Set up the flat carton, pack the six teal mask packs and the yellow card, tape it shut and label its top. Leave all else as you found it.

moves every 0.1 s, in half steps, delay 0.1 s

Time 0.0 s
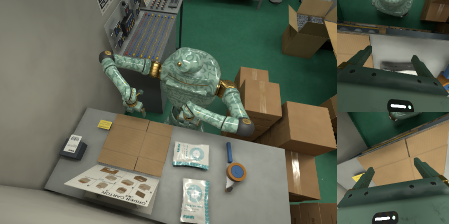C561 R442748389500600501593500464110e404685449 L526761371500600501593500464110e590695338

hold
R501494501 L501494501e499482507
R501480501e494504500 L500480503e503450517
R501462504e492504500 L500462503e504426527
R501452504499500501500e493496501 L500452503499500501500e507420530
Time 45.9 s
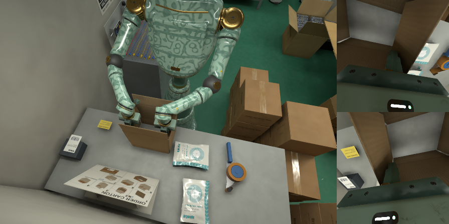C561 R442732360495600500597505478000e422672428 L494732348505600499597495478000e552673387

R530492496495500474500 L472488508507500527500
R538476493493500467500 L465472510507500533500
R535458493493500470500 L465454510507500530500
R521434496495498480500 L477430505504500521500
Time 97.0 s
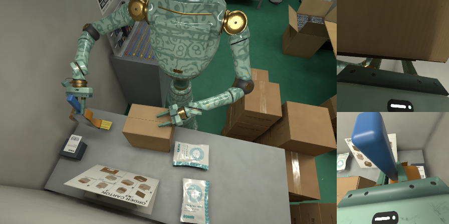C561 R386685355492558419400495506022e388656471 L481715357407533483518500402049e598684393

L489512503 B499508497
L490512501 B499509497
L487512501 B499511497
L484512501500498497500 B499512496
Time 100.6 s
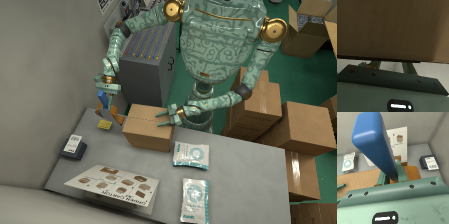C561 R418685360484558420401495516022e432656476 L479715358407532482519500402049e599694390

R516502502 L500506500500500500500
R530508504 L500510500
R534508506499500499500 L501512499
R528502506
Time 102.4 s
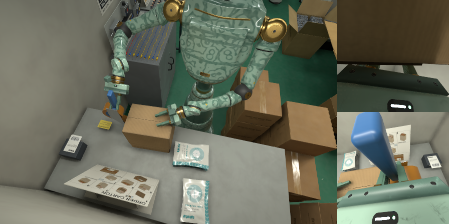C561 R428686361482557420402493517022e433658477 L479715358406530482519500402049e599693389

R521452496500498500500
R520452495500498500500
R521456493499498501500
R523462495499498504500
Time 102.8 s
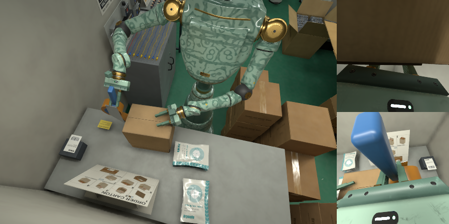C561 R430677361479557421402488517022e432656475 L479715358406530482519500402049e599693389

R523468495500498506500
R523476495501500507500
R524482493500500508500
R526488495501498510500
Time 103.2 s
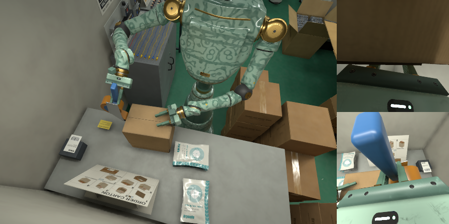C561 R434671360475556421403480517022e432655472 L479715358406530482519500402049e599693389

R526490495501498510500
R526494495503500509500
R526498495501500507500
R530502493501500507500
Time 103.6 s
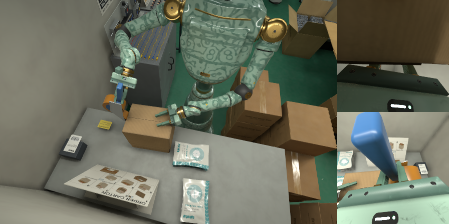C561 R439669360470555422405472516022e433657468 L479715358406530482519500402049e599693389

R537504492501498507500
R544508490501498507500
R551510489501498504500
R557512489503498503500e523532463
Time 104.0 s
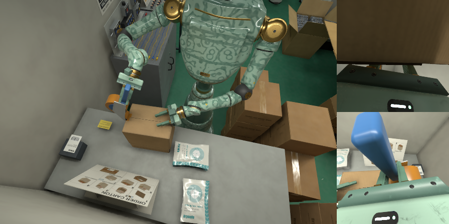C561 R445669359464552423409462516022e435660463 L479715358406530482519500402049e599693389

R555514488504500504500e526534461 L503516497
R557516486503500506500
R560514486503498506500
R541512490501498501500
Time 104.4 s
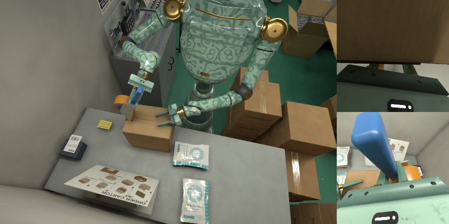C561 R456670357460551423412455516022e440666455 L479715358406530482519500402049e599693389

R517510494
hold
hold
L501498499
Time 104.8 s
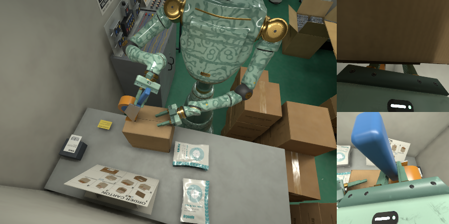C561 R461670356459550423413452515022e442669451 L479715358406530482519500402049e599693389

L503484497
L500480497e506488477
Le510474456
Le510466451
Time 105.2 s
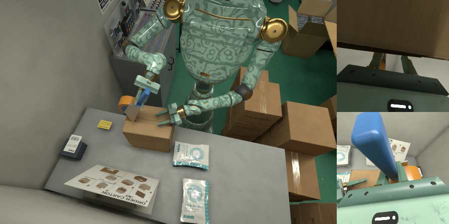C561 R461670356459550424413452515022e442669451 L480713358407532482519500402049e600693388

Le507466453
Le503466458
Le502466462
L499500499500500500500e499466467
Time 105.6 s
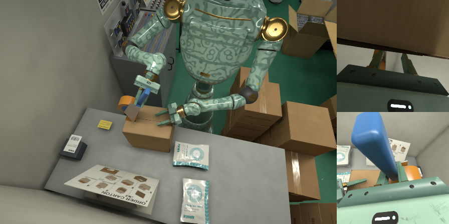C561 R461670356459550423413453515022e442669451 L480713358407532482519500402049e601686379

L499500499e496468470
L500500500500498500460e497472475
L510502516499488504460e513520516
L525502534497472508460
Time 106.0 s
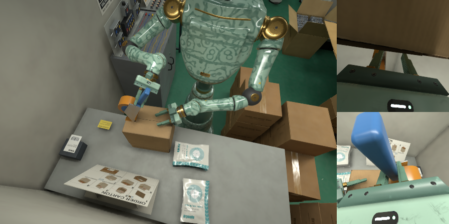C561 R461670356459550423413453515022e442669451 L480713358407532482519499402041e601680373

L536502546496460513500
L542500546493454515500
L545504543493452515500
L545504540494452517500
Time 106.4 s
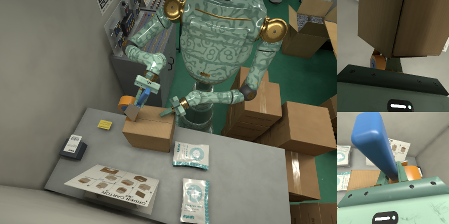C561 R461670356459550423413452515022e442669451 L486713366412524459542499409000e606698394

R520510497501500499500 L534508529497466511500e496532624
R547512496501500501500 L517514514499482504500e497510557
R564512491504500504500 L506514500499494501500e497502517
R568514486503500506500 L503516497
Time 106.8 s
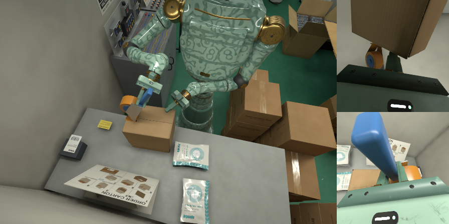C561 R467671356458549424415450515022e447672445 L492714373422516439562500421000e606706419

R571514486503500506500 L503514497
R574514489503500506500 L501520501
R576514487501498507500
R579516484503498509500 L501522499
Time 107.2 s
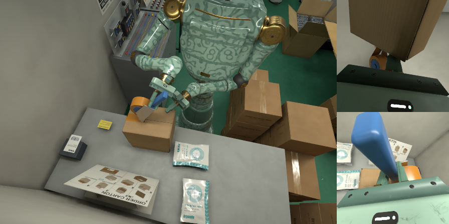C561 R480672353454547425419444515022e455676438 L492714373422513439562500421000e606706420

R584516482503500509500
R584516482503500509500
R582516484503498506500
R579514487503498506500
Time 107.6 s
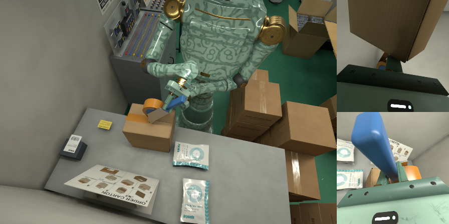C561 R498674350448543426426434514022e474682426 L492714373422513439562500421000e605706420

R579516487503498506500
R578514485503500506500
R574514484501500504500
R569512485501498504500
